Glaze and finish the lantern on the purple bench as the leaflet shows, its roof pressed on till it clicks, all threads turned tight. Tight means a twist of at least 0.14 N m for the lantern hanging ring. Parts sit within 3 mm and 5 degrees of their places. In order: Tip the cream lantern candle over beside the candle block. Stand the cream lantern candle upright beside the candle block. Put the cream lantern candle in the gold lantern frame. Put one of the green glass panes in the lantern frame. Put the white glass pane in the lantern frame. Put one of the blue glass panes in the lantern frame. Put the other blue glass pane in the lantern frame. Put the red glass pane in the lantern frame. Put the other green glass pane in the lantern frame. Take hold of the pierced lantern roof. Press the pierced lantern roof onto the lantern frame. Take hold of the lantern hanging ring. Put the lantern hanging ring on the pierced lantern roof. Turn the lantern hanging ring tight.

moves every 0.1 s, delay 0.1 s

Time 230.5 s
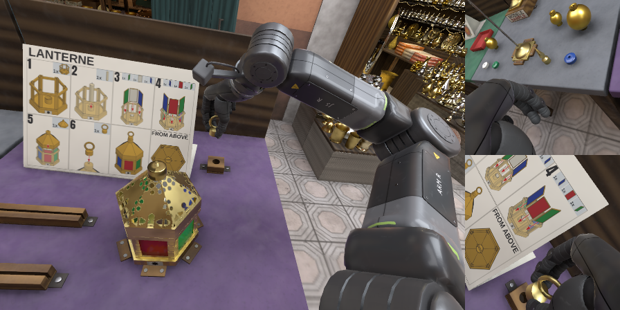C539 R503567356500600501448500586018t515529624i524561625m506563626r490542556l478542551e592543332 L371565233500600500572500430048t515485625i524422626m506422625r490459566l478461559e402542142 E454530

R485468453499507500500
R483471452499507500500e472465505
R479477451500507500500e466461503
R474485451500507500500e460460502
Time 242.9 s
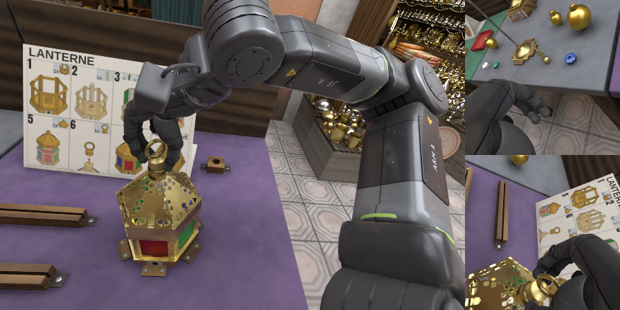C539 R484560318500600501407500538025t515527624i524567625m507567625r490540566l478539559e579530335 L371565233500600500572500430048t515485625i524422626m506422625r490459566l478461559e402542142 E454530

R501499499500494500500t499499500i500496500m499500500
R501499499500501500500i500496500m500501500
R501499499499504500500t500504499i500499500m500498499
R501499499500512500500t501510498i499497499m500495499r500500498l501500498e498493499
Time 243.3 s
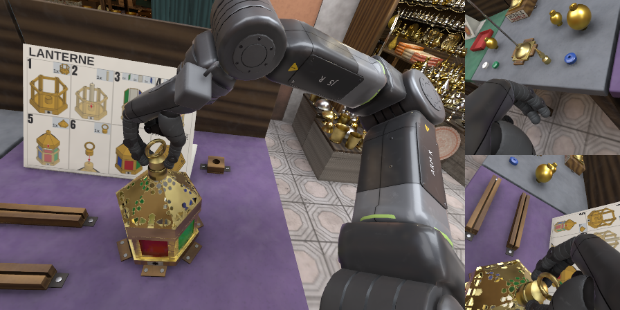C539 R484560318500600501403500523023t515527624i524564626m506565625r490540566l478539559e580532336 L371565233500600500572500430048t515485625i524422626m506422625r490459566l478461559e402542142 E454530

R501499499500522500500t501509498r500500497
R501499499500537500500t501509498i499496499m500495499r500500497l501500497e485475496
R501499499500549500500t501509498m500494498r500500497
R501499500500557500500t501510497i499495498r500500497l500500498e461456491
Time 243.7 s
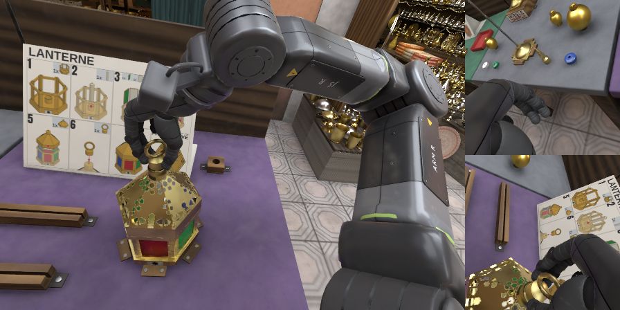C539 R484560318500600500413500549020t515529624i524564625m506564626r490540563l479539557e577527335 L371565233500600500572500430048t515485625i524422626m506422625r490459566l478461559e402542142 E454530

R501499500500558500500t501511497m499493497r500500497l500500498
R501499500500559500500t502512497i499494498r500500497l500500498e449456484
R501499500500559500500t502513496m499493497r500501497l500501498
R501498500500558500500l500501498
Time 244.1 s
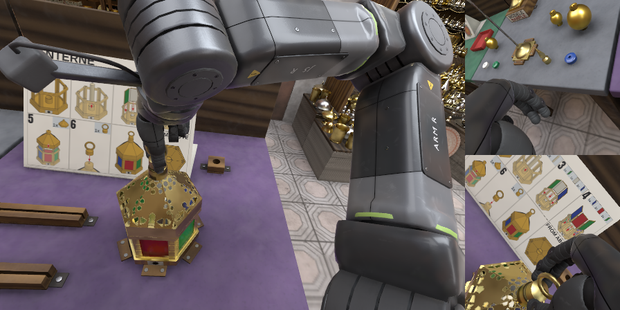C539 R484560318500600499474501597019t515530624i524563625m506564625r490540560l479540554e561511331 L371565233500600500572500430048t515485625i524422626m506422625r490459566l478461559e402542143 E454530

R502499500500558499500r500501498l500501498e453478482
R502499500500559499500r500501498l500501498
R502498500501559500500e465488485
R502499500501559500500
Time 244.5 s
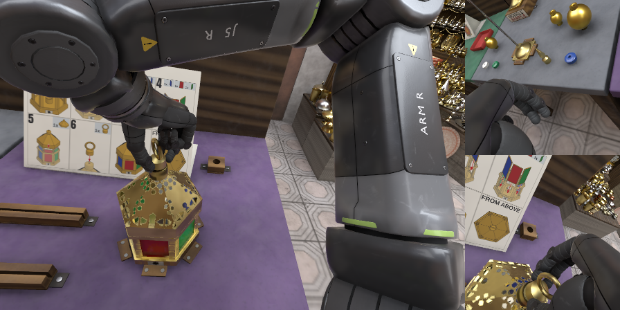C539 R484560318500600500551500586019t515530624i524563625m505563625r490541557l478541552e543501324 L372565233500600500572500430048t515485625i524422626m506422625r490459566l478461559e402542143 E454530

R502498500500558500500r499502499e478496491
R502499500500558500500
R502498500500557501500e491499497
R502498500500548501500
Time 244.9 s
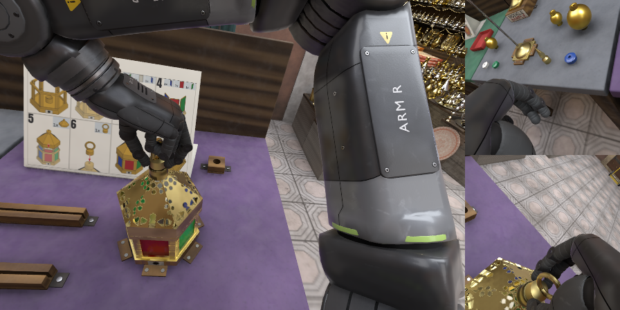C539 R484560318500600500598500521019t515530624i524563625m505563625r490543556l478541551e534499320 L372565233500600500572500430048t515485625i524422626m506422625r490459566l478461559e402542142 E454530

R502498500500539501500
R502499499500523500500
hold
R502498499
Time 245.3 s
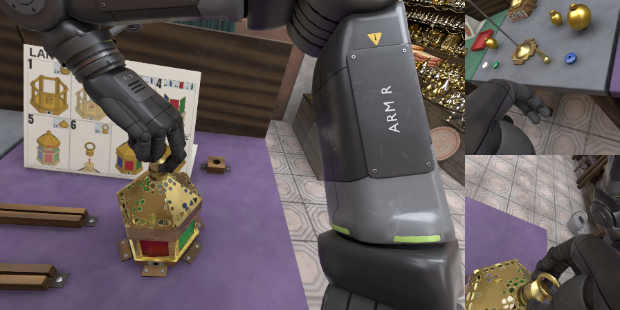C539 R484561318500600500595500468019t515529624i524563625m505563625r490543556l478541551e533500320 L372565233500600500572500430048t515485625i524422626m506422625r490459566l478461559e402542142 E454530

hold
hold
R502498499500500501500t500507498i499497499m500497499
R502498499500501501500t500501500i500499500m500499500
R502498500500500500500t500499500i500501500m500501500
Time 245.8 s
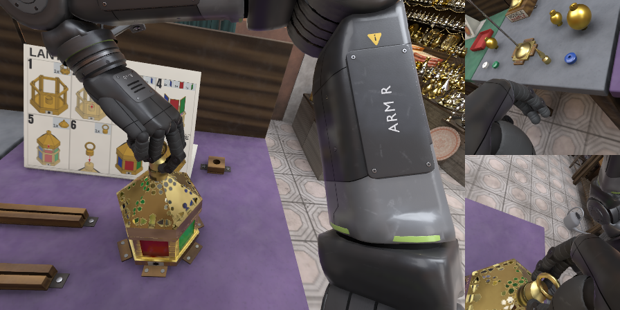C539 R484561318500600500594500465019t515529624i524563625m505563625r490543556l478541551e533500321 L372565233500600500572500430048t515485625i524422626m506422625r490459566l478461559e402542142 E454530

R502499500500497500500t500499500i500502500m500502500
R501499500500491500500t500499500i500503500m500503500
R501499500500482500500t500498500i500503500m500503500e497499497
R502500500500468500500
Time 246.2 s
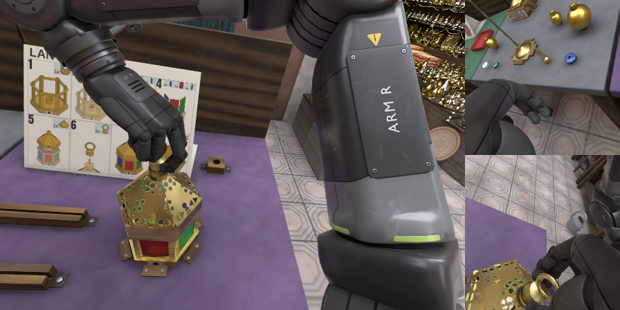C539 R484560318500600500596500472024t515526624i524566625m505565625r490543556l478541551e533500321 L372565233500600500572500430048t515485625i524422626m506422625r490459566l478461559e402542142 E454530

R502500500500456500500i500502500m500502500r500500501l500500501e501499499
R501499500500449500500m500502500r500498504l500500503
R501499500500447500500i500502500m501502500r500499503l500499503e510499502
R501499500500448500500r500498506l501498505
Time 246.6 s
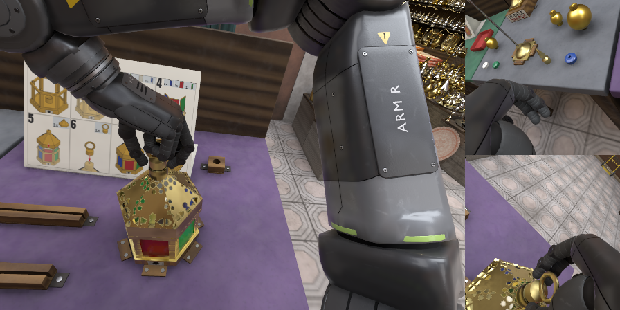C539 R484560318500600500594500533028t515525624i524568625m505568625r490542558l478541553e534500320 L372565233500600500572500430048t515485625i524422626m506422625r490459566l478461559e402542142 E454530

R502499500500448500500l501499503
R502499500500447500500r500500504l500500503e527506510
R502499500500448500500r500500502l500500502
R501499499500448500500r500500502
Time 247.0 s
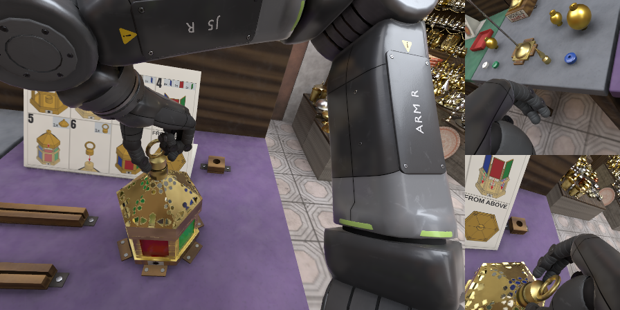C539 R484560318500600500548500588029t515525624i524569625m506569625r490541563l478540557e542501324 L372565233500600500572500430048t515485625i524422626m506422625r490459566l478461559e402542143 E454530

R501499499500448500500r500500502e539519515
R501500500500448500500r500500502l501500501
R502499500500447500500
R502500500500448500500e547535514
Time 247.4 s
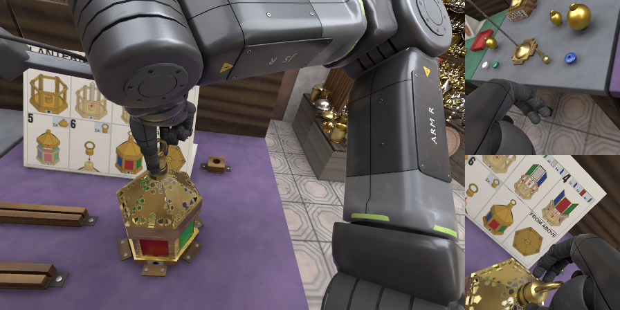C539 R484560318500600500479500598029t515525624i524569625m506569625r490541566l478540559e557508329 L372565233500600500572500430048t515485625i524422626m506422625r490459566l478461559e402542143 E454530

R502499500500447500500l500499501
R502499500500447500500
R502500500499448500500t500503500i500498500m500498500
R501499500499456501500t500505500i500496500m500496500
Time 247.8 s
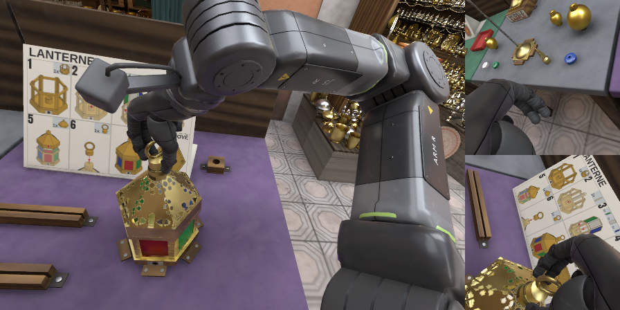C539 R484560318501600501419500558029t515525624i524569625m506569625r490540566l478539560e574523335 L371565233500600500572500430048t515485625i524422626m506422625r490459566l478461559e402542143 E454530

R501499500499467501500m500496500e514519501
R501499499500481500500t500504500i500496500m500496500
R501499499500494500500t500499500i500496500m500496500
R500499499499501500500i500498500m500501500
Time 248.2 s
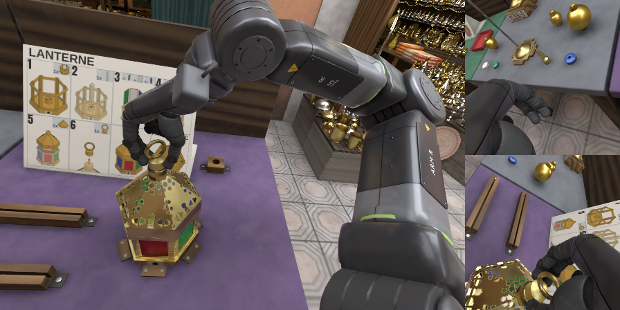C539 R484560318500600501403500522022t515529625i524565625m506565625r490540566l478539560e580532335 L371565233500600500572500430048t515485625i524422626m506422625r490459566l478461559e402542142 E454530

R501499499499504500500t501506498m500498499r500500499l501500499
R501499499500511500500t501513497i499497499m500496498r500500497l501500497
R501499499500521500500t502516496i499495499m500493498
R501499499500537500500i499495498r500500497l501500497e485476497
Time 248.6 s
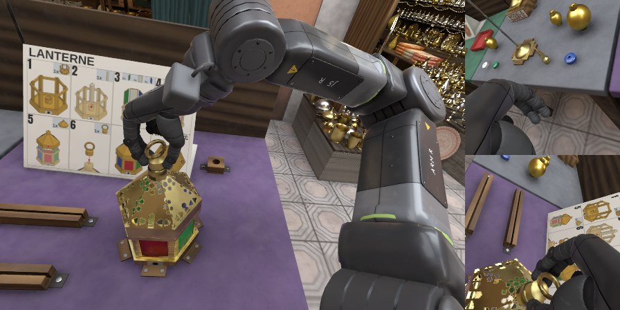C539 R484561318500600500405500533020t515530624i524564625m507565625r490540564l479539558e580531335 L371565233500600500572500430048t515485625i524422626m506422625r490459566l478461559e402542142 E454530

R501499500500550500500t502509498i499496499m499494498r500500497l501501497
R500499500501557500500t502510498e461455491
R500499500500558500500t501512497i499494499m499493498r500500497l500500498
R501499500500559500500t501514496i499494498r500500497l500500498e449457484
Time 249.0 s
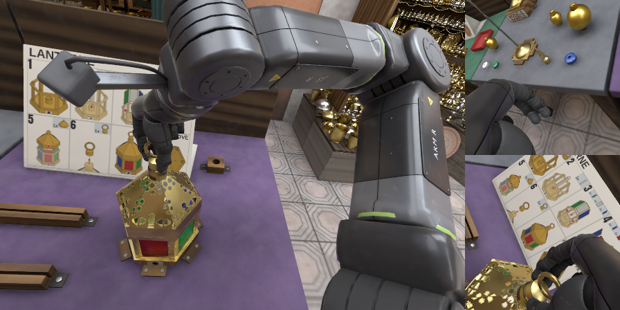C539 R484561318500600500446500584019t515530624i524564625m506564625r490540561l479540555e570519334 L371565233500600500572500430048t515485625i524422626m506422625r490459566l478461559e402542143 E454530

R501499500500559500500m500493498l500500498
R501499500501559500500r500501497l500501498e450470481
R501499500500558500500
R502499500500559500500e459484484
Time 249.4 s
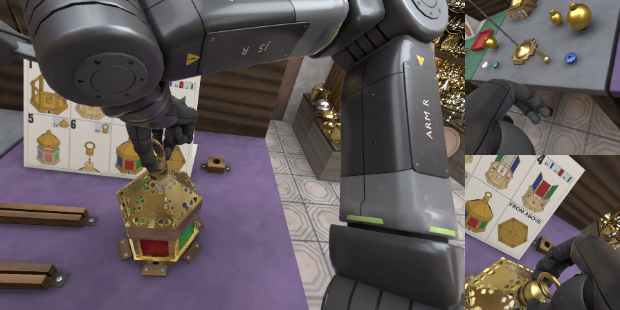C539 R484560318500600500524500597019t515530624i524564625m506564625r490541558l479540552e551505327 L372565233500600500572500430048t515485625i524422626m506422625r490459566l478461559e402542143 E454530

R502499500500557500500
R502499500500557500500m500493497r500501499l500501499e472493489
R502499500500557500500
R502499500500559500500e484497493
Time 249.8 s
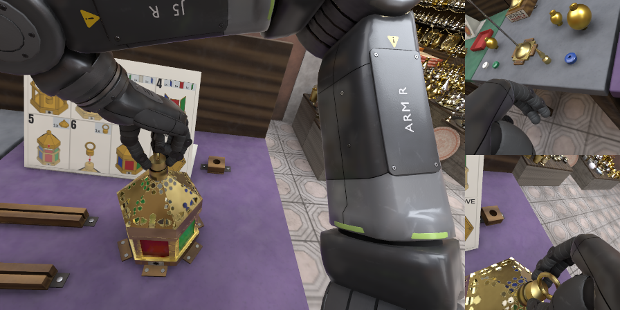C539 R484561318500600500587500550019t515530624i524564625m506564625r490541557l478541551e537500322 L372565233500600500572500430048t515485625i524422626m506422625r490459566l478461559e402542143 E454530

R503499500500557500500r499502499l500501500
R503498500500550500500
R502499500500538500500e501500500
R502499499500522501500
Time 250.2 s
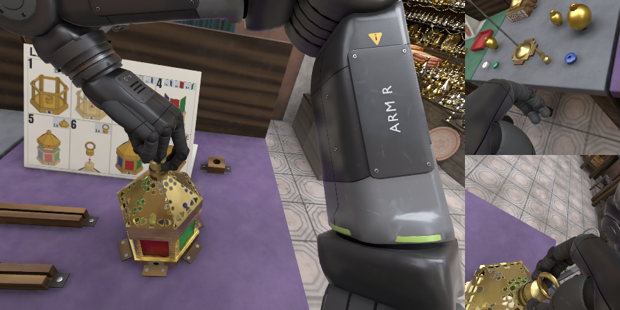C539 R484561318501600500596499474019t515530624i524563625m506564625r490543556l478542551e533500320 L372565233500600500572500430048t515485625i524422626m506422625r490459566l478461559e402542142 E454530

hold
hold
hold
R502499499500500500500t500507498i500498499m500497499
R502499499500501500500t500499500i500499500m500499500
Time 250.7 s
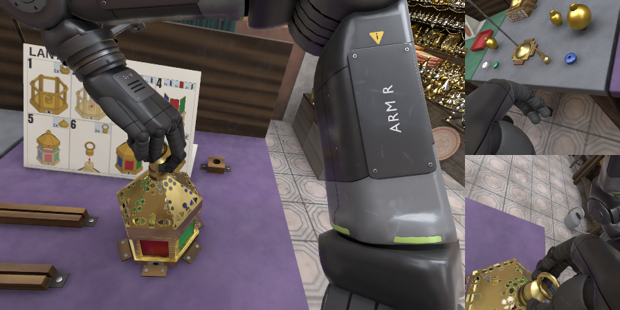C539 R484560318500600500594500466019t515530624i524563625m506563625r490543556l478542551e533499320 L372565233500600500572500430048t515485625i524422626m506422625r490459566l478461559e402542142 E454530

Ri500501500m500501500
R502499500500497501500t500499500i500502500m500502500
R502499500500490501500t500499500i500503500m500503500
R502499500500482500500t500498500i500503500m500503500
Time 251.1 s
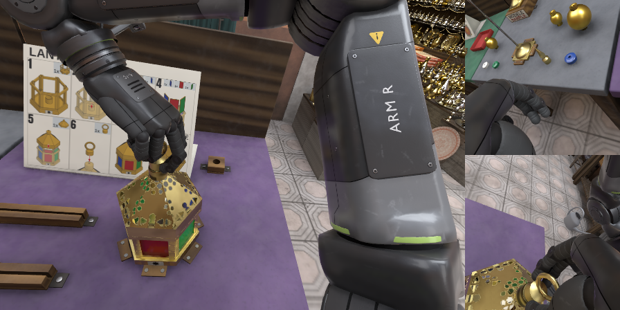C539 R484560318500600500594500467023t515527625i524565625m506565625r490543556l478542551e533499320 L372565233500600500572500430048t515485625i524422626m506422625r490459566l478461559e402542142 E454530

R501499500500468500500t500497500m500503500
R501500500500456500500e500500499
R501500500500449500500r500499502l500499501
R502499500500448500500i500501500m500501500r500498504l501498503e510499502
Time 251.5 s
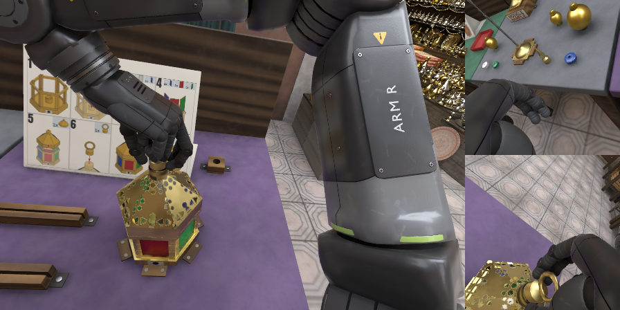C539 R484560318500600500599500514029t515524625i524567625m506568625r490543556l478542551e533499320 L372565233500600500572500430048t515485625i524422626m506422625r490459566l478461559e402542142 E454530

R502498500500448500500r501496505l501498506
R502499500500448500500r500499506l500499503
R501500500500448500500r500500504l500500502e524507510
R501499500500448500500i500501501r500501503l500500502
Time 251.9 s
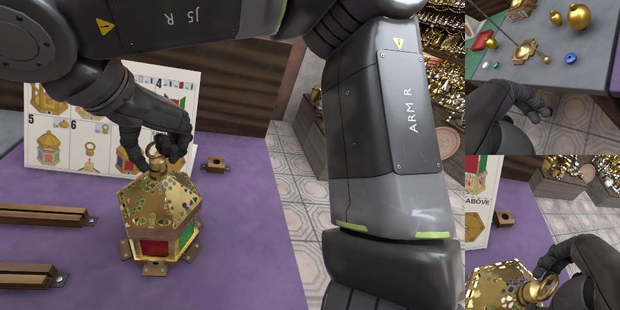C539 R484561318500600500557500582030t515524625i524568625m506569625r490541563l478540556e541501324 L372565233500600500572500430048t515485625i524422626m506422625r490459566l478461559e402542143 E454530

R501499500500448500500r500500502e535512512
R502499500500449500500r500500502
R502499499500448500500t500501500l500500502
R502499499500448500500r500500501e545530516
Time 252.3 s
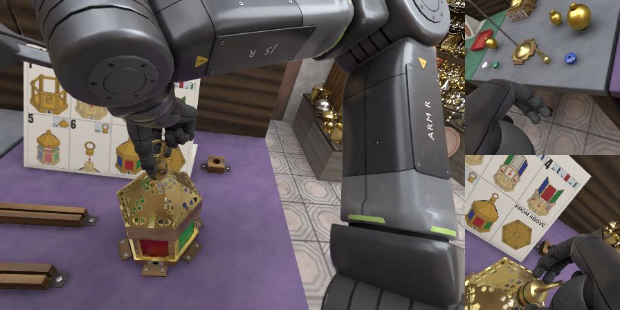C539 R484560318500600500489500599031t515524625i524569626m506569625r490541565l478540558e556508330 L372565233500600500572500430048t515485625i524422626m506422625r490459566l478461559e402542143 E454530

R501500500500448500500l501500501
R501499500500448501500l501499501
R502500500500448500500e541540508
R502499500500449500500t500504500i500495500m500497500
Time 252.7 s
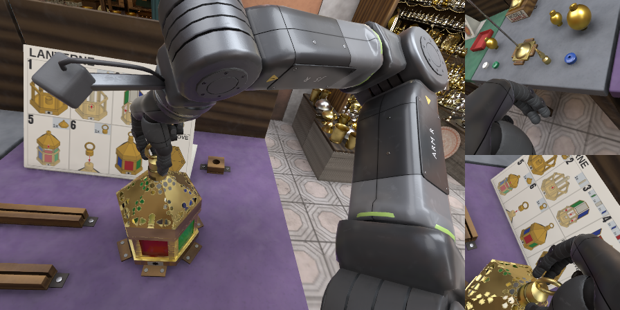C539 R483561318500600500432500573030t515525625i524569626m506569625r490541566l479539559e569519334 L371565233500600500572500430048t515485625i524422626m506422625r490459566l478461559e402542143 E454530

R501499500499457500500t500506500i500493500m500495500
R501499500499467501500i500493500m500495500
R501499500499482501500t500505500i500493499m500495500
Rt500503499i499496499m500499500
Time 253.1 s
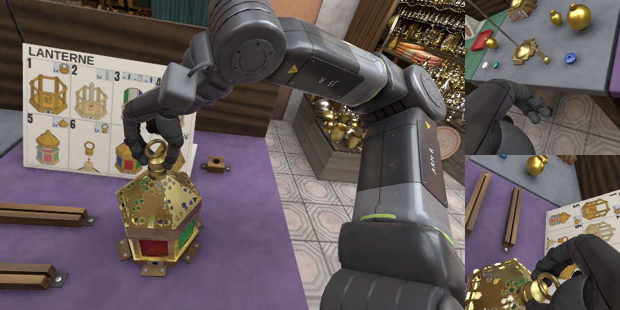C539 R484560318500600500403500526021t515528625i524564626m506564625r490541566l479539560e580532335 L371565233500600500572500430048t515485625i524422626m506422625r490459566l478461559e402542142 E454530

R501499499500501500500t500509497i499494498m500498498r500500499l500500499
R501500499500504500500t500514495i498492497m500496497r500500497l500500497
R501499499500511500500t501516495i499491497m500494497l501500497
R501499499500521500500t501515496r500500497e494486498
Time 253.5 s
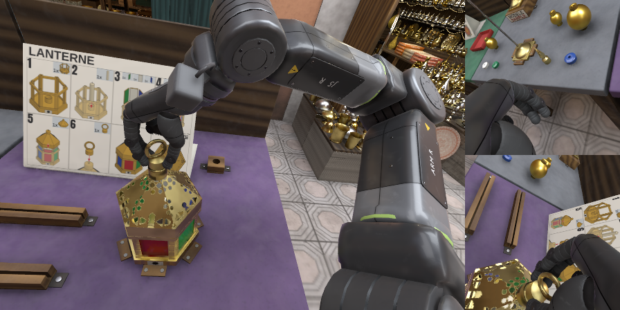C539 R484560318500600500404500529019t515530624i524563626m506564624r490541564l479539558e580532335 L371565233500600500572500430048t515485625i524422626m506422625r490459566l478461559e402542142 E454530

R501499499500537500500r500500497l501501497
R501498499500549500500e471463494
R501499500500556500500t503514496m499494498r500500497l500500498
R501499500500558500500r500500497l500500498e453455488
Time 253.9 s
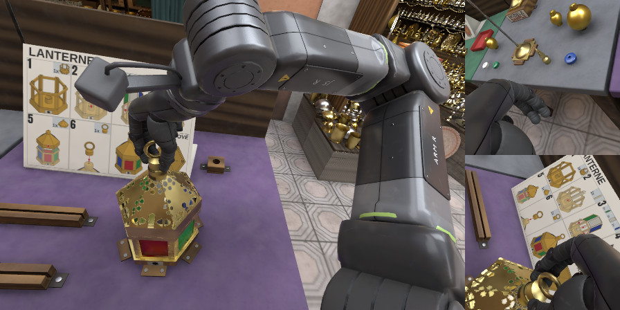C539 R484561318500600500432500574019t514530624i525563626m507564624r490540561l479540555e574523334 L371565233500600500572500430048t515485625i524422626m506422625r490459566l478461559e402542142 E454530

R501498500500558500500
R501498500500558500500e448464482
R501499500500558500500t503514496r500501498l500501498
R501499500500558500500e455478482
